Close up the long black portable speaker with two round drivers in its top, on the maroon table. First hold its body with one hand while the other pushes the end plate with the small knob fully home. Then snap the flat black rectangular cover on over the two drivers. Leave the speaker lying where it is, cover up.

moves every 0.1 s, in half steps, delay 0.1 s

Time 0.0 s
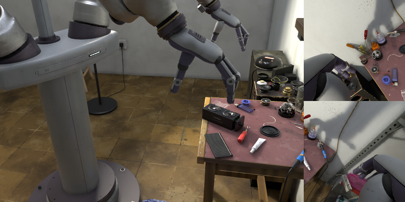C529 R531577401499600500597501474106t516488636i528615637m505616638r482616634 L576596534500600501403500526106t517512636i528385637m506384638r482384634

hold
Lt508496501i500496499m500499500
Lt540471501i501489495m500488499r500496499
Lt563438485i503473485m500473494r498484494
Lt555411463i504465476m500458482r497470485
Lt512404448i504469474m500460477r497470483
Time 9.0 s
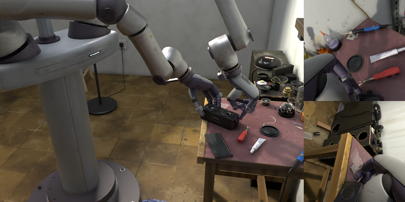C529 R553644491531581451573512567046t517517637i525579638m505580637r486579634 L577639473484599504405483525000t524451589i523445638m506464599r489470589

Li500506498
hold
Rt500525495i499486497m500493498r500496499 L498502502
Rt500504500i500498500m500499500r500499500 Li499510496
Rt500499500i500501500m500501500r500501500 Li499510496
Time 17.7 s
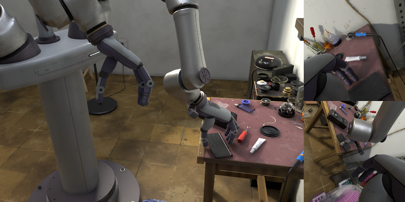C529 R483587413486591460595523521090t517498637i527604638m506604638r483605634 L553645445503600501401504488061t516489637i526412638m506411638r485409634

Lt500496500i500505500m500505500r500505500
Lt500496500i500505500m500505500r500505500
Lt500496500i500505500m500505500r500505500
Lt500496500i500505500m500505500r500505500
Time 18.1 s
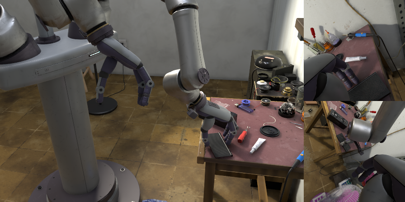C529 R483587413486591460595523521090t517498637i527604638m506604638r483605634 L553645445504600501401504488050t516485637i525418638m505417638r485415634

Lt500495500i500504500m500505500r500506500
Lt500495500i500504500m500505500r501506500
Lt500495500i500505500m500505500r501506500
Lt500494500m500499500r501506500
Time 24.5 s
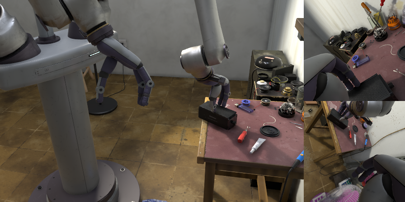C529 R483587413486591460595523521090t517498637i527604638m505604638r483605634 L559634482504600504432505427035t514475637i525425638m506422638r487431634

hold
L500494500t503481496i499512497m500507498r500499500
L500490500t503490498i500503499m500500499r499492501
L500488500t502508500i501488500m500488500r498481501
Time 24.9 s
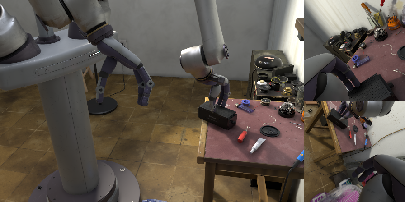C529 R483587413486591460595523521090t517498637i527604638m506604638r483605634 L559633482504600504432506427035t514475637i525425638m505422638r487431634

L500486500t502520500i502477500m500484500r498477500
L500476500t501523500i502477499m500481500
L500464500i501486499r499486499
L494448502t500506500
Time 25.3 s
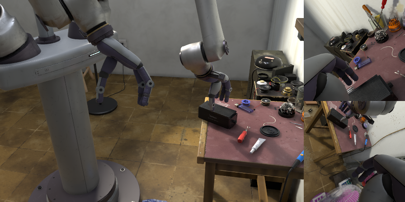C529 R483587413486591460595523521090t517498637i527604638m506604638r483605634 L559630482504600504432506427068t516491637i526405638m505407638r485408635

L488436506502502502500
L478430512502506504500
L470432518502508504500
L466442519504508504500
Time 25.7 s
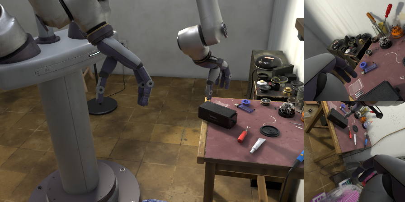C529 R483587413486591460595524521090t517498637i527604638m505604638r483605634 L557617484503600505430506429080t516497637i527401638m505401638r484400634

L468450517504506504500
L472460514502506502500
L480470514
L488482508502502502500
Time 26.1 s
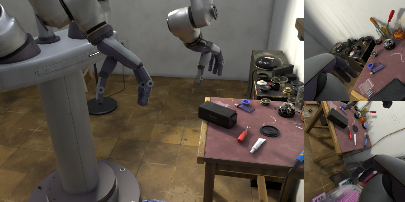C529 R483587413486591460595524521090t517498637i527604638m505604638r483605634 L550605487502600506426505433080t516497637i527401638m506401638r484400634

hold
L500500498500500500500
hold
hold
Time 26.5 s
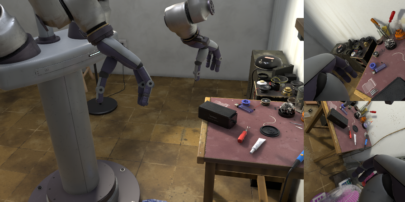C529 R483587413486591460595523521090t517498637i527604638m505604638r483605634 L548603488501600507425505434080t516497637i527401638m505401638r484400634

hold
hold
hold
hold
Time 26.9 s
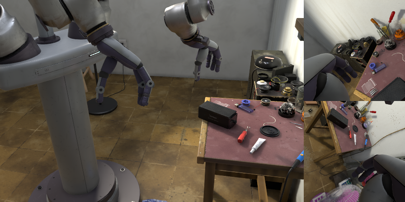C529 R483587413486591460595523521090t517498637i527604638m506604638r483605634 L548603488501600507425505434080t516497637i527401638m506401638r484400634

hold
hold
hold
hold
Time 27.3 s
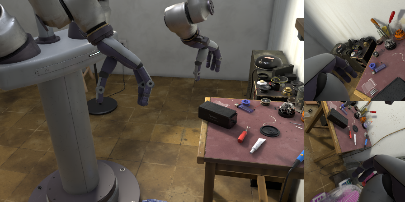C529 R483587413486591460595523521090t517498637i527604638m506604638r483605634 L548603488501600507425505434080t516497637i527401638m506401638r484400634

done
